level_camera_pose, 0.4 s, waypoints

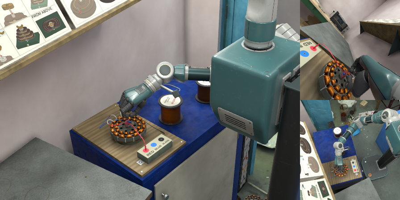R -132 889 1197, -47 88 -11, -64 -42 -64, 1, tips 18 36 106, 18 59 107, 6 43 74, -10 40 66, -22 39 59. Base. Camera 969, -3 56 83, 100 5 0
R467722549453588489436458436001t500500500i500500500m500500500r500500500l500500500 B500500500

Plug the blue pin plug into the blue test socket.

R470723546487590458437460434000t500500501i500499500m500500501r500500501
